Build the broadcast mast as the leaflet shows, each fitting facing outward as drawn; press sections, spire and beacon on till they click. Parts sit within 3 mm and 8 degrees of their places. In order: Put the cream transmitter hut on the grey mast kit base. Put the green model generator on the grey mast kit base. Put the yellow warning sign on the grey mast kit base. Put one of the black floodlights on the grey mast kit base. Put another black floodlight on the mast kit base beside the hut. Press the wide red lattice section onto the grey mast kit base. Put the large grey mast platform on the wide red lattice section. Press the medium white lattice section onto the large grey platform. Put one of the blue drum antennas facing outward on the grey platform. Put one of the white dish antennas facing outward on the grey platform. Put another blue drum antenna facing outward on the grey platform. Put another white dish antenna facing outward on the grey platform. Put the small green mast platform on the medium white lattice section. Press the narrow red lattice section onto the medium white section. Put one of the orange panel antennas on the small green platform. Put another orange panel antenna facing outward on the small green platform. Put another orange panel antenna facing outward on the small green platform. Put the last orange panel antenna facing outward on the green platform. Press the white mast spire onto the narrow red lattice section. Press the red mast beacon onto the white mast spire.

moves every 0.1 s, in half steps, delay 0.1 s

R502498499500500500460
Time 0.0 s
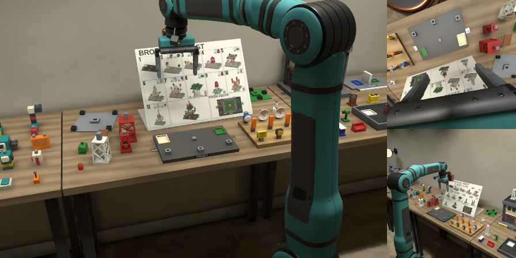C529 R483622568500600500402500480110

R493492497500500500460
R480482493500500500460
R449478484500502500461
R414484477
R385496471500504500500
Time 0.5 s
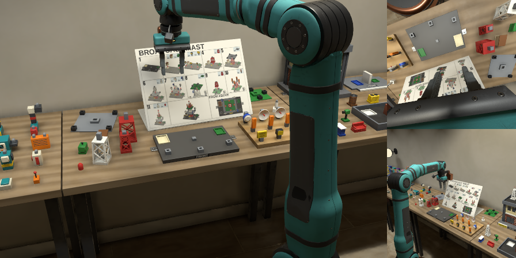C529 R477619566500600500402500480050

R371508467500506500500
R367520465501508502500
R365530464501508502500
R370544466499508503500
R376558467499508503500
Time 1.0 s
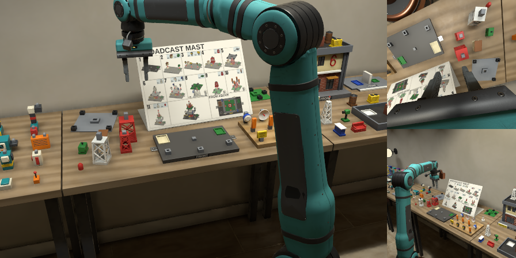C529 R447623559501600500401501485050

R387576470499508503500
R400592473500508500500
R419608478500508500500
R440618485
R461614489499504503500
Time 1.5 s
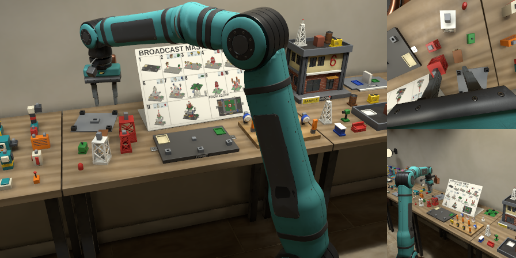C529 R423644553501600500400501491050

R480602493499504503500
R492576495
R498552497
R499526498
R501510497
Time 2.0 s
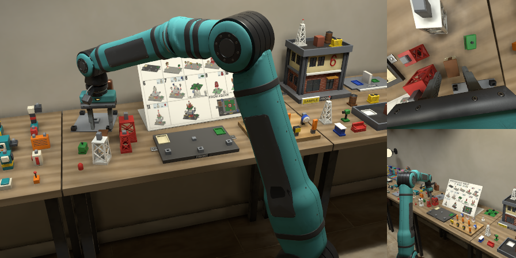C529 R419664552500600500400500493050

hold
hold
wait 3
R503494498
R503492498
hold
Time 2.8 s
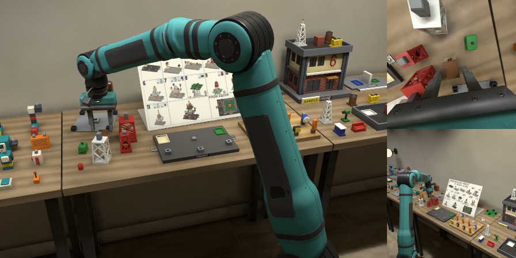C529 R419664552500600500400500493050

hold
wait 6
R502510499
R500524500
R500534500
R500532500
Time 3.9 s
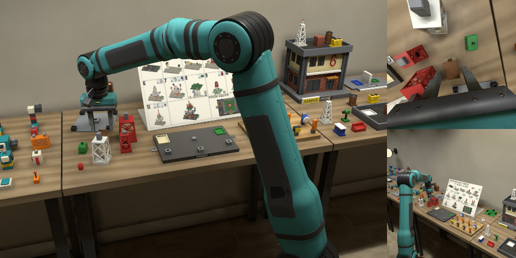C529 R419666552500600500400500493050

R502520499
R503510498
R502502499
hold
hold
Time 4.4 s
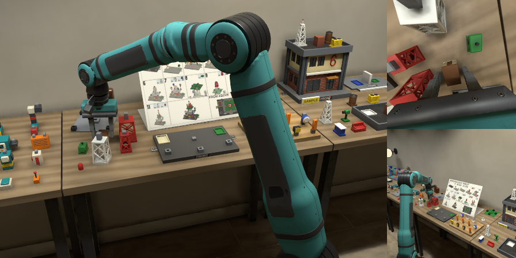C529 R419671552500600500400500493050

R502498499500500500472
hold
hold
hold
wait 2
R503478498
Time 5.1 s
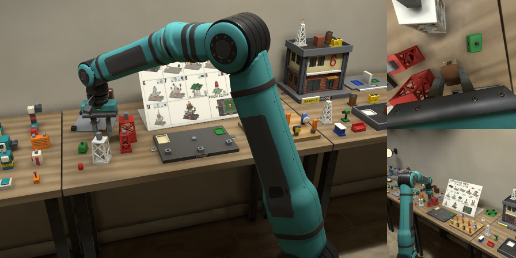C529 R419671552500600500400500493033

R503454498500498500500
R506416499500496500500
R511390498500494500500
R522370498500492500500
R536366497500490500500
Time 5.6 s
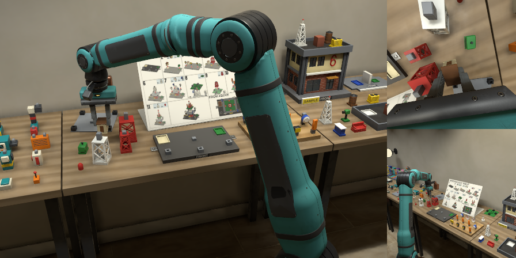C529 R420656552500600500400500491033

R566380498500488500500
R593404496500488500500
R619454497500488500500
R630500495500488500500
R631544497502488499500
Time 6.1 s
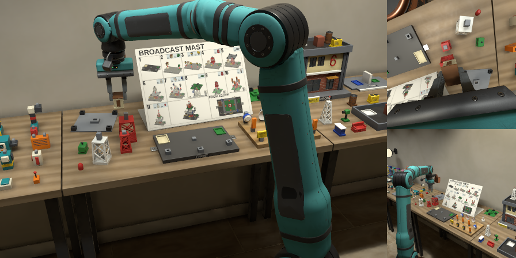C529 R438636552500600500402500481033

R625566495502490499500
R613584494502490499500
R600592496500490500500
R580588497
R556578497500496500500
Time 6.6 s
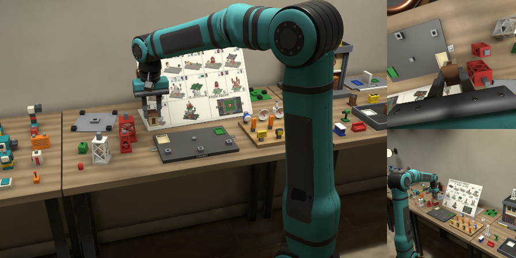C529 R464654551500600500404500473033

R533558497
R517538497
R506518499
R504504500
hold
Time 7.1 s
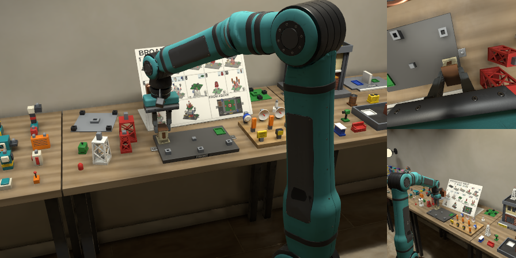C529 R470665550500600500404500472033

hold
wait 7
R502500499
R502504499499500498500
R502508499
R502510499
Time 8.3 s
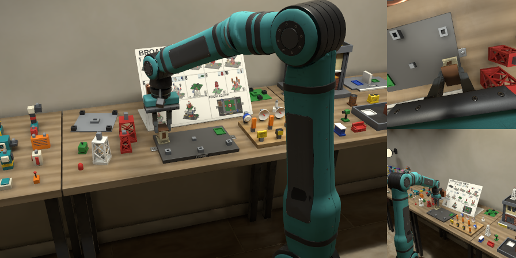C529 R470665551500600500404500472033

R502510499
R502508499
R502504499
hold
hold
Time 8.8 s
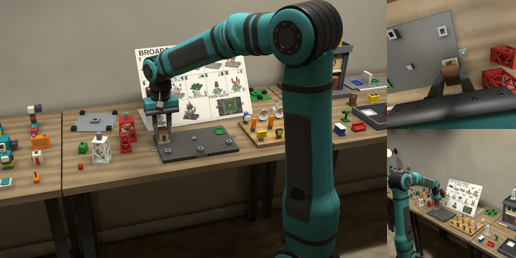C529 R470668551501600500404500472033

R502498499500502500515
hold
hold
hold
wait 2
R503478498
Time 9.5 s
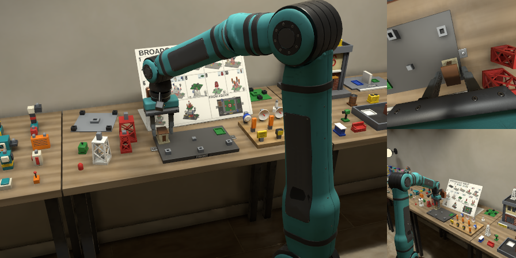C529 R470668551501600499404501473048

R498458497
R472434491
R436428487
R399440479
R377460473500500500492
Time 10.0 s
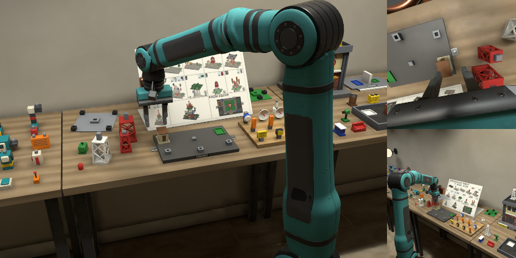C529 R463657549501600500404501473048

R363482470
R359492470499504503500
R360502472499514503500
R363508472499526503500
R367518472501532502500
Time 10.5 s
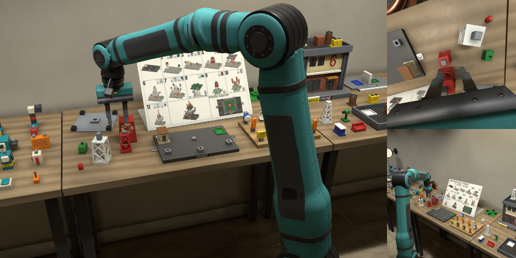C529 R431654543501600500402501478040

R374528472501532502500
R395538476499526503500
R420544483499518503500
R452540489
R477532493
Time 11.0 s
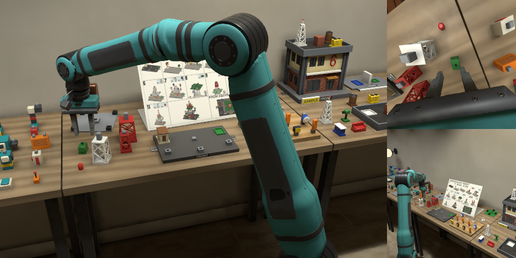C529 R406662538500600500400500499040

R495516496
R502506499
hold
hold
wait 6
R502506499
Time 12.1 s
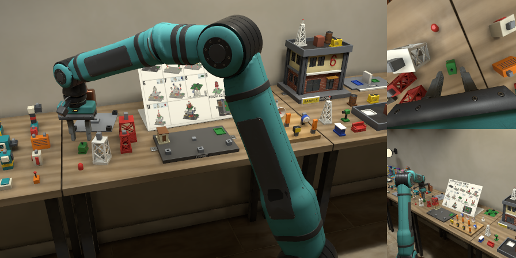C529 R404666538500600500400500499040

R502516499
R502528499
R502532499
R502530499
R502522499
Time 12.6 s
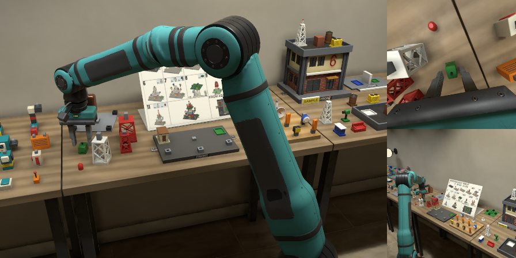C529 R404671538500600500400500499040

R502512499
R502504499
R502500499
hold
R502498499500500500472
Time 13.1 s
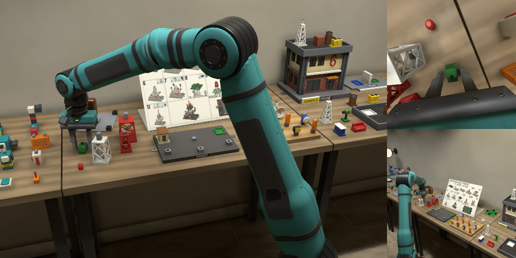C529 R404674538500600500400500499040

hold
hold
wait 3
R503476498
R506454499
R520418502500498500500
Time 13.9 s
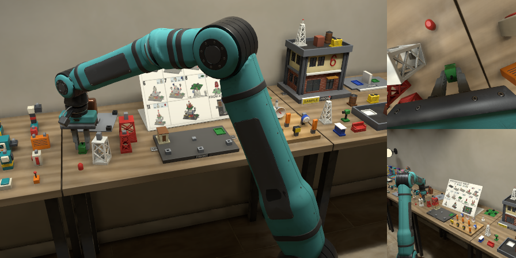C529 R404674538500600500400500499023

R539396507500496500500
R570390516500494500500
R599404522502492499500
R624432529502490499500
R635454531500490500500
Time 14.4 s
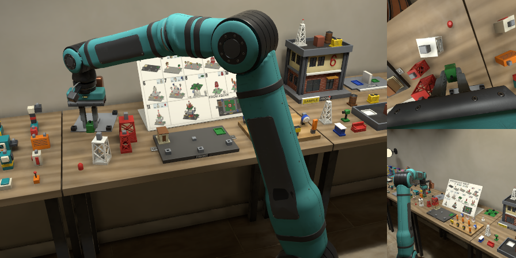C529 R416653541500600500400500495023

R642476532499490498500
R645490532499490498500
R645500532501490497500
R646508534502490499500
R646514534502490499500
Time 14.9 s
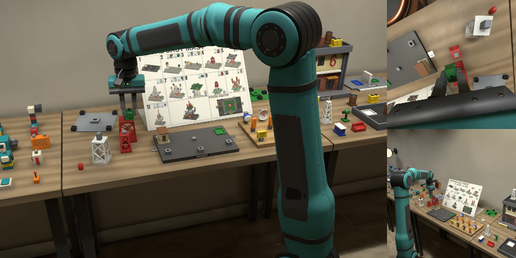C529 R447648548500600499401500487023

R645520532502490499500
R643524533502490499500
R642528532502490499500
R642532532501490497500
R642536532501490497500
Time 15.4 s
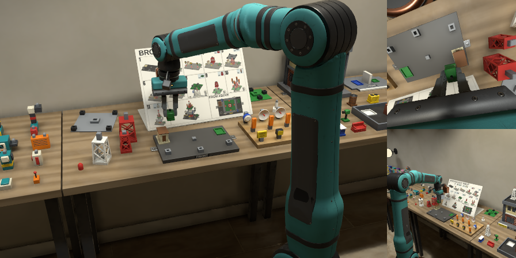C529 R480653556499600500402499479023

R639540534501490497500
R633542532502492499500
R616540526
R594538521
R565532515
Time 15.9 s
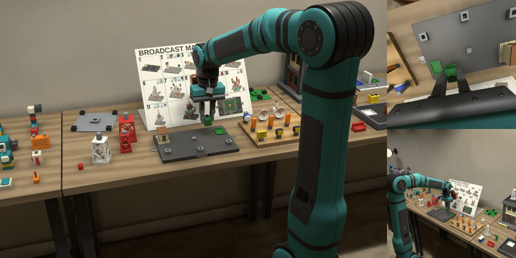C529 R511662563500600500404500473023

R538526510
R516514504
hold
R502500499
hold
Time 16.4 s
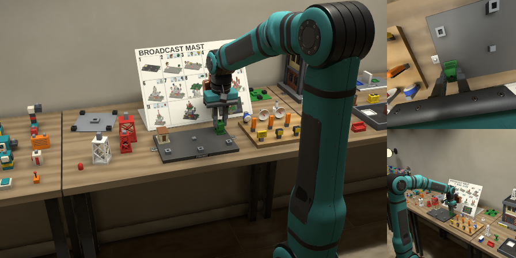C529 R520668565501600500404501473023

hold
hold
hold
R499498498
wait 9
R502502499498498501500
R502508499
R502510499
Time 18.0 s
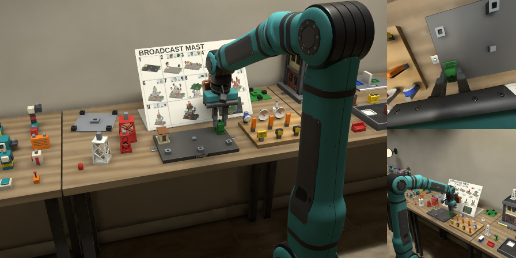C529 R520668565500600500404500473023

R501510497
R501508497
R501508497
R500504500
hold
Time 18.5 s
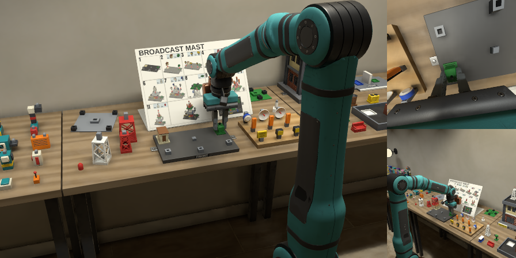C529 R520671565500600499404500472023

hold
R502500499500500500515
hold
hold
hold
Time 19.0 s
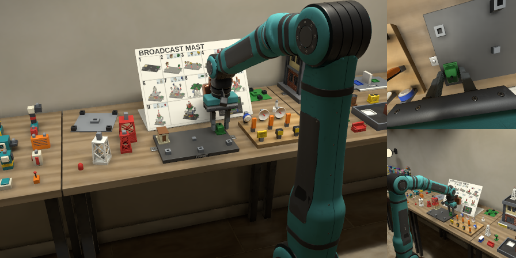C529 R520671565500600499404500472038

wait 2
R499480498
R504458495
R524432486
R551422472
R582428458
R604444445500502500510
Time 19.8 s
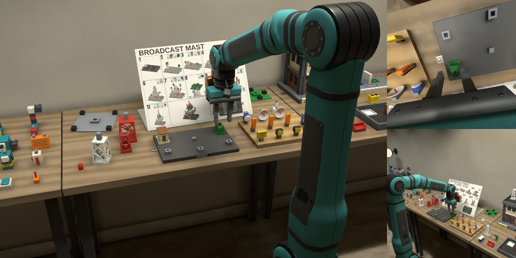C529 R523661563500600500404500472038

R619466438
R619484438
R601508447
R576528459
R546538475
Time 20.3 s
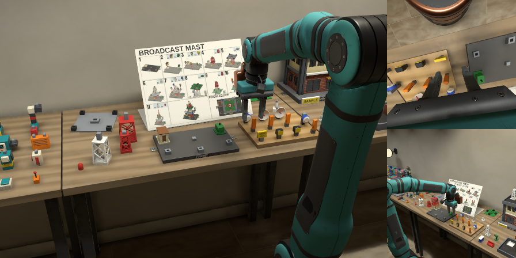C529 R548654550499600500404499473048

R523534488
R507518496
hold
hold
hold
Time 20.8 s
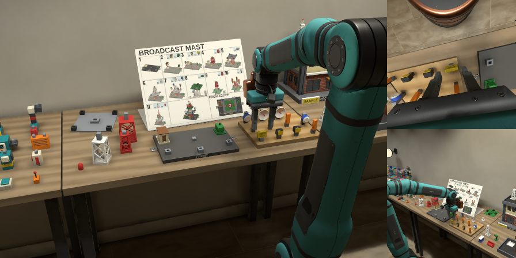C529 R554660547500600499404500473048

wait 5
R501508497
R501520497
R501530497
R502532499
R502528499
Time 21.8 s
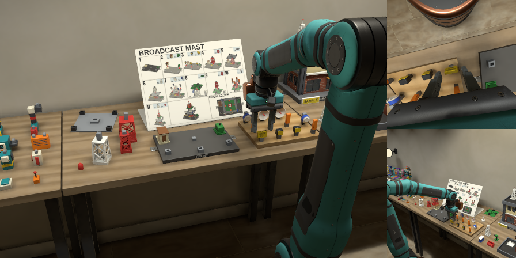C529 R554664547500600499404500473048

R502520499
R501512497
hold
hold
hold
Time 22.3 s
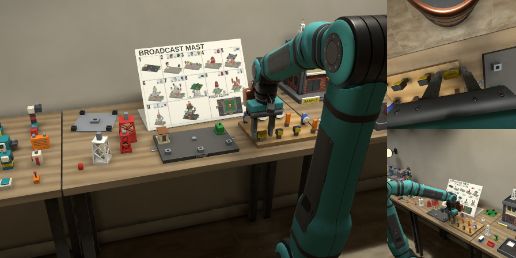C529 R554668547500600499404500473048

R499498498502500499474
hold
hold
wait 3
R502478499
R499454498
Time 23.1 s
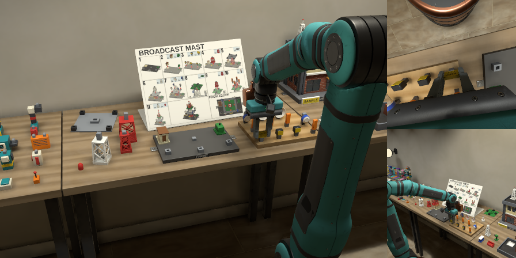C529 R554668547500600500404500473033

R484420493
R461402486
R423412476500498500500
R388442464
R365480457
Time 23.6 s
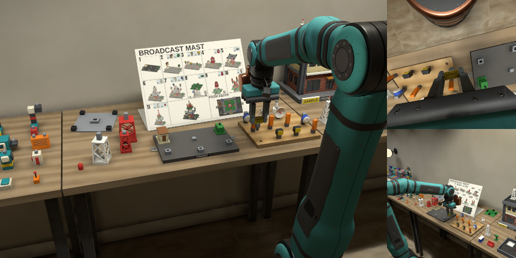C529 R548652545501600501404501473033

R359504454499500503500
R360522456
R365532457
R381540461
R404542468
